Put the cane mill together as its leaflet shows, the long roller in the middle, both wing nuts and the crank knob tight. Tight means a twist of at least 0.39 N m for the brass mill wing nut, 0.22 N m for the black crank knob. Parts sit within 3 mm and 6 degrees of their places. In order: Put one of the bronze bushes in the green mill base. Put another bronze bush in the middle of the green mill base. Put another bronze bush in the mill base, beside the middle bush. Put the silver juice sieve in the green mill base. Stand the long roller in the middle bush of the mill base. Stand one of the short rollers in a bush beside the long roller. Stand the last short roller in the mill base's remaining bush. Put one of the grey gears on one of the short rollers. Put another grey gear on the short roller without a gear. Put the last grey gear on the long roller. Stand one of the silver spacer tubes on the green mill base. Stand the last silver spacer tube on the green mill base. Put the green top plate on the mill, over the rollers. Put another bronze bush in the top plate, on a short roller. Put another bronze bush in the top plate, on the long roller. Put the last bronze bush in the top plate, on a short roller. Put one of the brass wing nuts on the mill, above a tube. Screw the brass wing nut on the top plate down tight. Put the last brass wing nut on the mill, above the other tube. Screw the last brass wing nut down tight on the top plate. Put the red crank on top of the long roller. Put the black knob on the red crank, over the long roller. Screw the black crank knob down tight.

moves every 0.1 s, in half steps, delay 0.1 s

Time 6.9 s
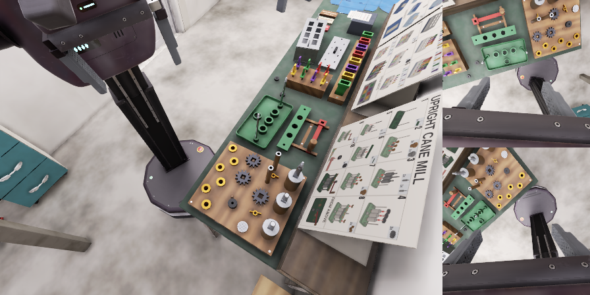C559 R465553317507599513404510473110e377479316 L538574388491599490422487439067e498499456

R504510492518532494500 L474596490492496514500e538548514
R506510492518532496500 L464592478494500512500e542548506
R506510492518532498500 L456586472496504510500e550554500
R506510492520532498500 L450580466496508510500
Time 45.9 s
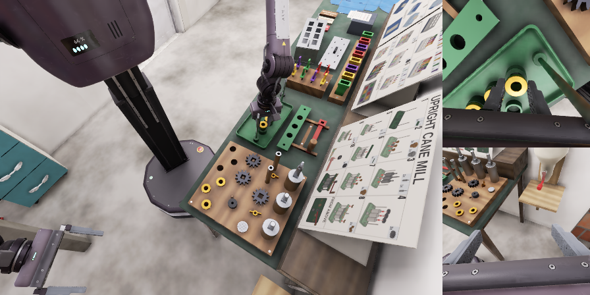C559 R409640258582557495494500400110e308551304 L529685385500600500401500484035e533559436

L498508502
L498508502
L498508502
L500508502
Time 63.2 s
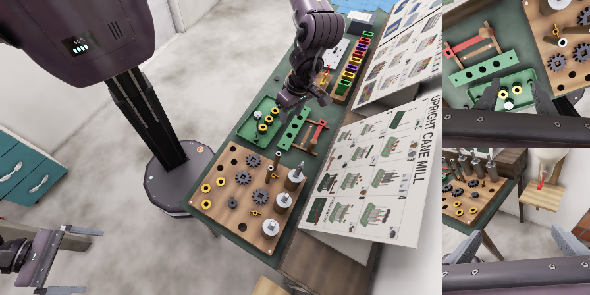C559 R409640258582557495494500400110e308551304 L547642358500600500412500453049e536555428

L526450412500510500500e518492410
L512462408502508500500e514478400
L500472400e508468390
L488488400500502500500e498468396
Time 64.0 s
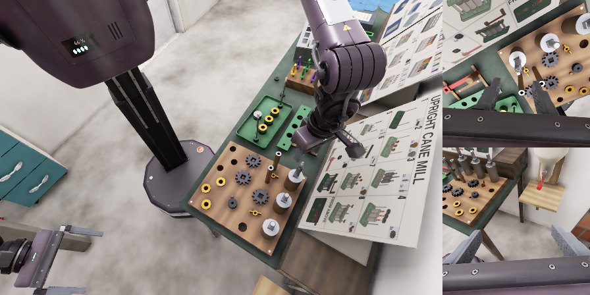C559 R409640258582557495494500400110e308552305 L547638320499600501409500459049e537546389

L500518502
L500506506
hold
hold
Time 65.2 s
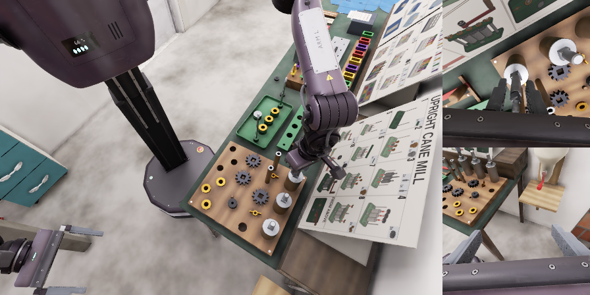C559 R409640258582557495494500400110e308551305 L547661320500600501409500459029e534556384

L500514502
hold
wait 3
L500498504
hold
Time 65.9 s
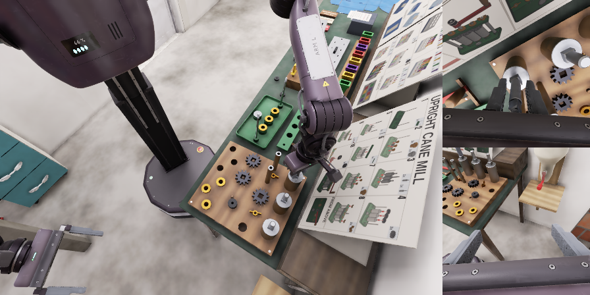C559 R409640258582557495494500400110e308551305 L547663320501600500409501460029e534557384

hold
hold
L500498502500500500478
hold
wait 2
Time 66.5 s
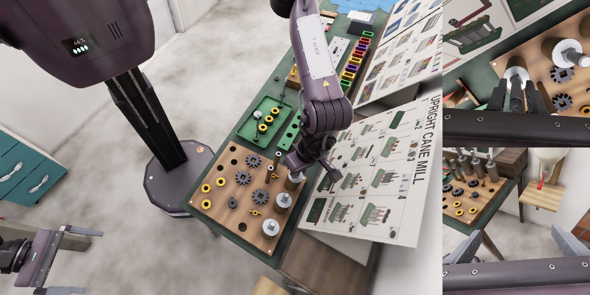C559 R409640258582557495494500400110e308551305 L547663320501600500409501460016e534557384

hold
hold
L500492504
L500478504
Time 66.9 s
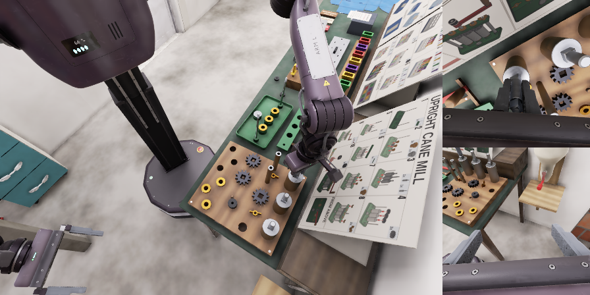C559 R409640258582557495494500400110e308551305 L547663320500600500409500460016e534557384

L500462502
L500442500e504472498
L500422508e508462510
L502418520e510462528
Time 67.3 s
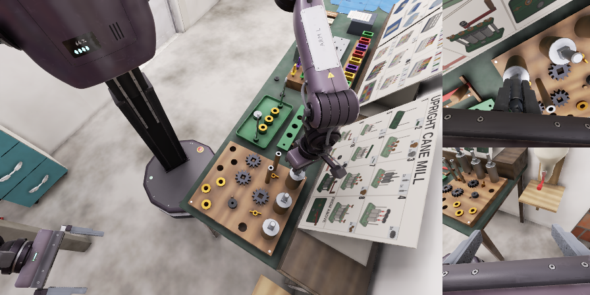C559 R409640258582557495494500400110e308551305 L548654320501600500409501460016e536552387

Re504504494 L504436544e512474544
L504464574e514482570
L502484596500502502500e512488584
L492488602500506502500
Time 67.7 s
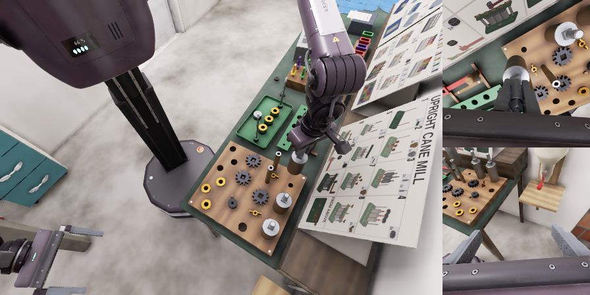C559 R409639258582557495494500400110e308551305 L549647335501600500408500460016e539548403

L484488598500508500500
L478486596500508500500
L476486596500506500500
L476488596502506500500
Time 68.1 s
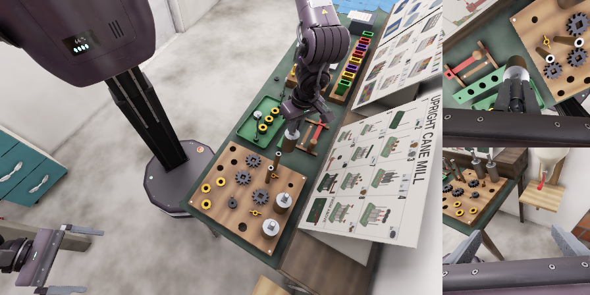C559 R409640258582557495494500400110e308551304 L545646356501600499406500465016e537547425

L476488596502508500500
L476488596500508502500
L476488596500506502500
L476492596500506500500e450502584
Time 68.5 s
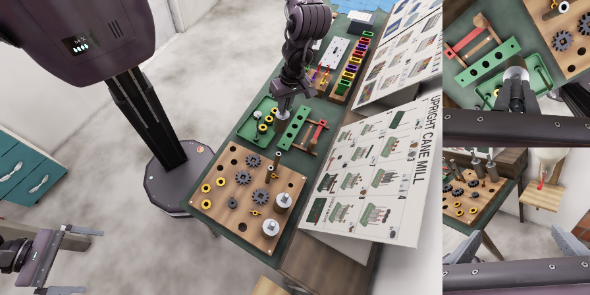C559 R410639258582557495494500400110e308551304 L541646377500600499405500470016e530547445

L476500592500508498500e448504576
L476510584502508500500e450502564
L482518560e468500540
L490520526
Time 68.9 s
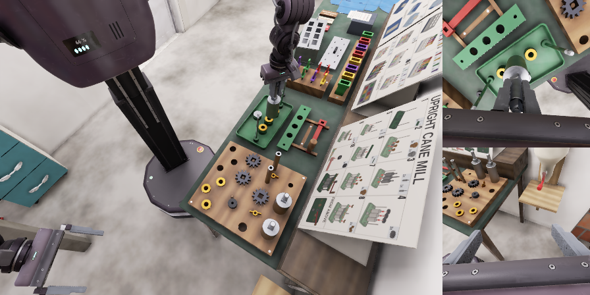C559 R409639258582557495494500400110e308551304 L536650395500600500403500475016e519547459

L498512504
hold
hold
hold
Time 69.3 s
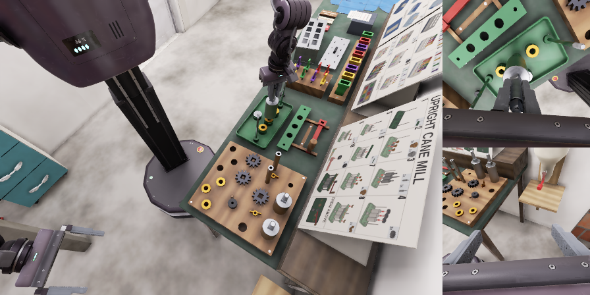C559 R410640258582557495494500400110e308551304 L537653395500600500403500475016e520547459

hold
L496490502
hold
L498492500
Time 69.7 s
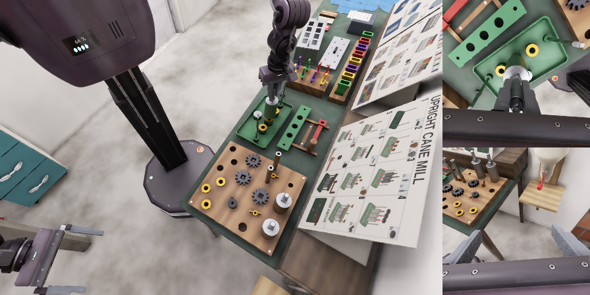C559 R410639258582557495494500400110e308551304 L536653396501600500403501475015e520547459

L496494500
L498500498496492498500
L498498500498484498500
L498502500498476500500
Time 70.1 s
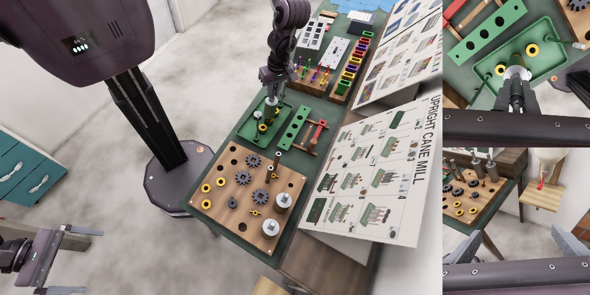C559 R409639258582557495494500400110e308551304 L536653396500600501405500469016e520547458

L498504500498472500500
L498506500498470500500
L498508502498470500500
L498512504498474500500
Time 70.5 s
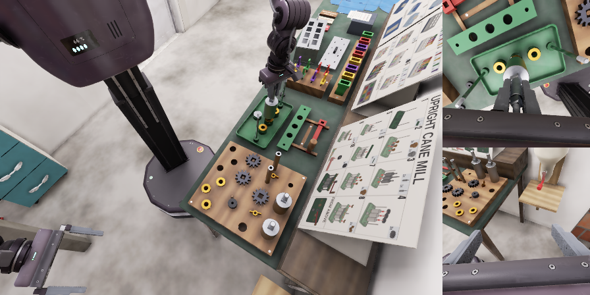C559 R409640258582557495494500400110e308552304 L536653395501600501414501450016e521547458

L500490502500508500500
hold
hold
R496498502
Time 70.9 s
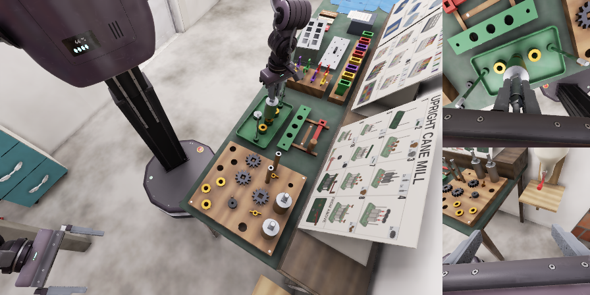C559 R410640258582557495494500400110e308552304 L537653395500600500412500453016e520547458

hold
hold
L496484502
L496480502
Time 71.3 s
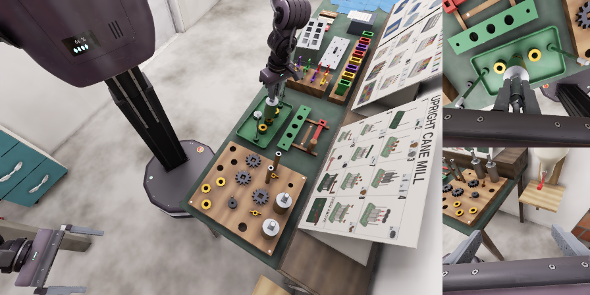C559 R409640258582557495494500400110e308551304 L537652396501600501412501453016e520547458

L498482500
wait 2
L496488500
hold
L496492498498500500500
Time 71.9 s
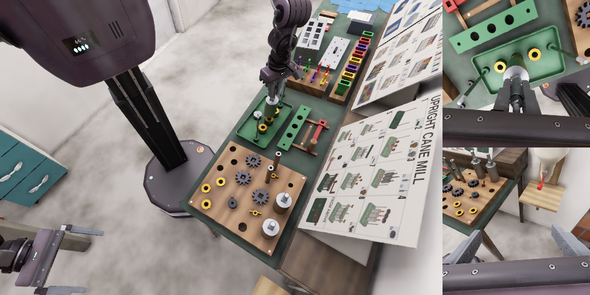C559 R410640258582557495494500400110e308551304 L537651396501600501412501453016e520547459

L496494496494500498500
L496496498496498498500
L496498502500494500500
L496498502500492500500
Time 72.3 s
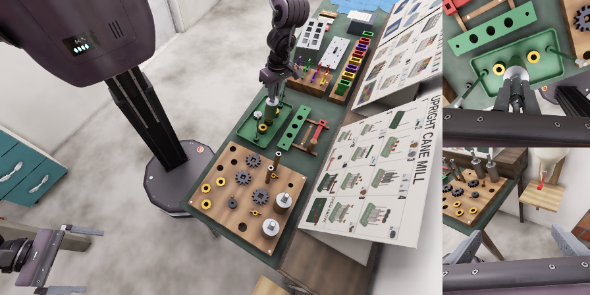C559 R410640258582557495494500400110e308551304 L537653395501600498413500451016e519547459

L498498500500490500500
L496496502502490502500
L496494502502490502500
L496496502500490500500
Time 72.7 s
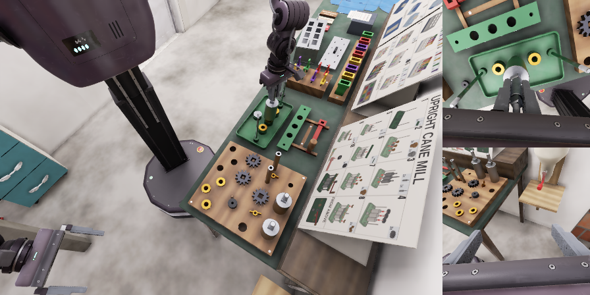C559 R410640258582557495494500400110e308551304 L537655395501600498417500444016e520547459

L494498502500492500500
L496498502
L496498502
L496500500
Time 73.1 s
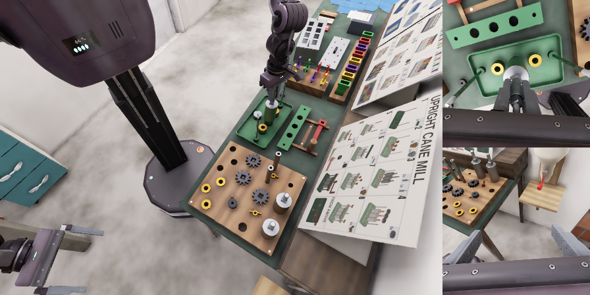C559 R410640258582557495494500400110e308551304 L537657395502600497419500441016e520547458

L496500500502498500500
L496500500
L496500502
L496500502
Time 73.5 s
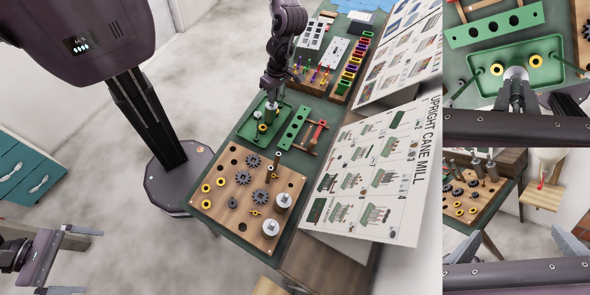C559 R409640258582557495494500400110e308551304 L537658395502600498419501441016e522547457

hold
hold
L498494502
L498490502
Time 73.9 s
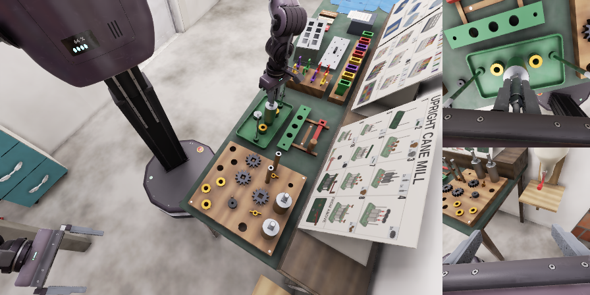C559 R409640258582557495494500400110e308552304 L537658395502600498419501441016e521547457

L498488502
L496488502
hold
hold
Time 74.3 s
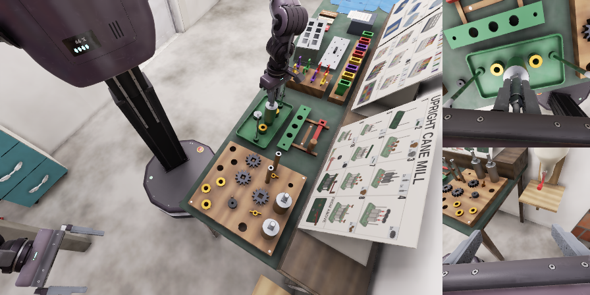C559 R410640258582557495494500400110e308551304 L537658395502600498419500441016e521547457

hold
L496490502
L496494502
hold
L496496502
L496498502500502502500
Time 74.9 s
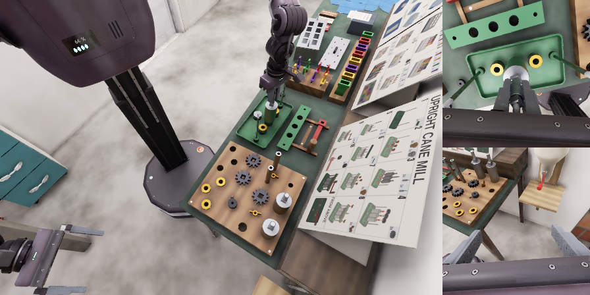C559 R409640258582557495494500400110e308551304 L537658395502600498419500441016e521547457

L496500502
L496504502
L496506502502502502500
L496510502
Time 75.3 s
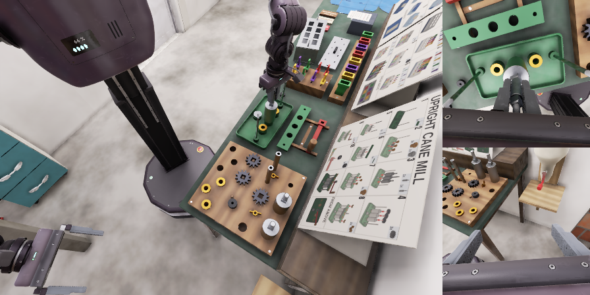C559 R409640258582557495494500400110e308551304 L537658395502600497419500441016e521547457

L500490500500500500500
L500490502500500502500
hold
hold
